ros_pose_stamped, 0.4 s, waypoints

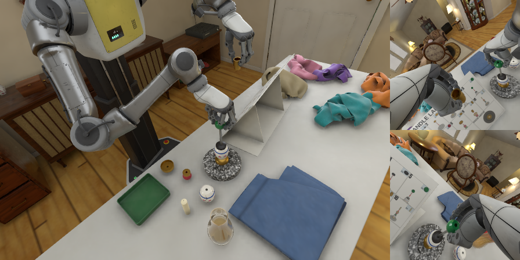R 615 -124 1024, -1 -1 -100, 100 0 -1, 30, tips 15 26 134, 26 71 136, 7 73 135, -11 47 60. L 586 84 1145, 0 0 -100, -96 30 0, 20, tips 16 -33 133, 25 -71 135, 7 -68 135, -11 -47 60. Camera 848 -564 1492, -44 56 -70, 85 51 -12
right_pose: {position: {x: 0.6152, y: -0.1245, z: 1.0236}, orientation: {x: -0.707, y: -0.707, z: 0.006, w: 0.000}}
right_gripper: {position: 0.0299}
right_thumb: {thumb_x: 0.0145, thumb_y: 0.0260, thumb_z: 0.1339}
right_index: {index_x: 0.0263, index_y: 0.0711, index_z: 0.1358}
right_middle: {middle_x: 0.0068, middle_y: 0.0731, middle_z: 0.1349}
right_ring: {ring_x: -0.0108, ring_y: 0.0469, ring_z: 0.0602}
left_pose: {position: {x: 0.5858, y: 0.0841, z: 1.1445}, orientation: {x: -0.593, y: 0.805, z: 0.000, w: 0.001}}
left_gripper: {position: 0.0203}
left_thumb: {thumb_x: 0.0157, thumb_y: -0.0328, thumb_z: 0.1333}
left_index: {index_x: 0.0255, index_y: -0.0708, index_z: 0.1349}
left_middle: {middle_x: 0.0069, middle_y: -0.0677, middle_z: 0.1349}
left_ring: {ring_x: -0.0109, ring_y: -0.0468, ring_z: 0.0603}

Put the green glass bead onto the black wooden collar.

right_pose: {position: {x: 0.6150, y: -0.1246, z: 0.9826}, orientation: {x: -0.707, y: -0.707, z: 0.005, w: 0.000}}
right_gripper: {position: 0.0150}
right_thumb: {thumb_x: 0.0145, thumb_y: 0.0409, thumb_z: 0.1310}
right_index: {index_x: 0.0251, index_y: 0.0641, index_z: 0.1342}
right_middle: {middle_x: 0.0063, middle_y: 0.0675, middle_z: 0.1331}
right_ring: {ring_x: -0.0107, ring_y: 0.0461, ring_z: 0.0605}
left_pose: {position: {x: 0.5859, y: 0.0842, z: 1.1448}, orientation: {x: -0.593, y: 0.805, z: 0.000, w: 0.001}}
left_gripper: {position: 0.0056}
left_thumb: {thumb_x: 0.0087, thumb_y: -0.0516, thumb_z: 0.1266}
left_index: {index_x: 0.0237, index_y: -0.0589, index_z: 0.1313}
left_middle: {middle_x: 0.0073, middle_y: -0.0624, middle_z: 0.1334}
left_ring: {ring_x: -0.0109, ring_y: -0.0469, ring_z: 0.0603}
